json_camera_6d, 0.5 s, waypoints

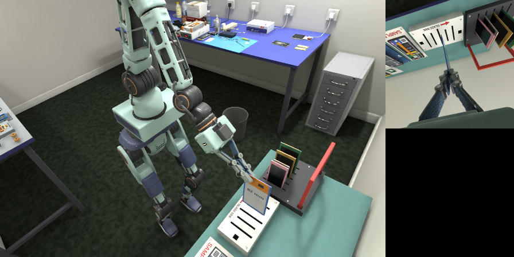R 159 136 632, 62 78 6, 66 -56 50, 2. Base. Camera 746, -10 -73 -67
{"arm": {"position": [0.159, 0.136, 0.632], "rotation": [-0.422, 0.267, 0.866, 0.664, -0.560, 0.496], "gripper": 0.002}, "base": [0.000, 0.000, 0.000]}

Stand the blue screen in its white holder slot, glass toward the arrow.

{"arm": {"position": [0.157, 0.159, 0.646], "rotation": [-0.427, 0.268, 0.864, 0.665, -0.554, 0.501], "gripper": 0.000}, "base": [0.000, 0.000, 0.000]}
